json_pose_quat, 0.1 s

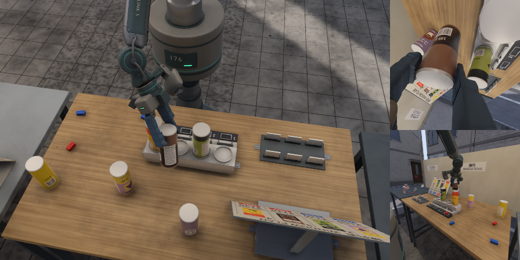R 661 76 231, 35 50 -79, -93 30 -22, 61. Base. Camera 1201 236 1017, -57 -10 -81, -16 99 -1
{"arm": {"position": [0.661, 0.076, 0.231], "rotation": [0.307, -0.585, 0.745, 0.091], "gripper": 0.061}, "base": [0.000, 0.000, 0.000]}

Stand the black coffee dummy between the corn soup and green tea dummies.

{"arm": {"position": [0.635, 0.082, 0.221], "rotation": [0.267, -0.642, 0.708, 0.126], "gripper": 0.056}}
